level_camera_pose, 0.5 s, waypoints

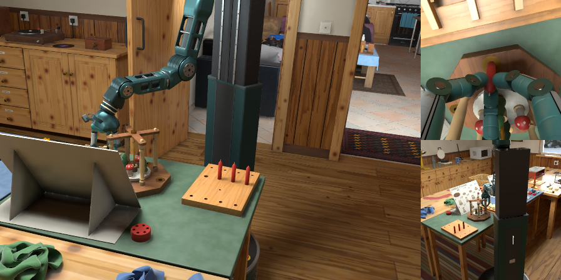R -331 634 1352, 5 100 -5, 85 -1 53, 8, tips 0 -13 152, 10 6 151, -11 7 151. Base. Camera 1502, 2 38 92, 100 -5 0
R417658588505600495585499553008t500500500i500500500m500500500 B500500500

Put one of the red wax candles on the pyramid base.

R417658588505600495585499553024t500493500i507504501m493504501
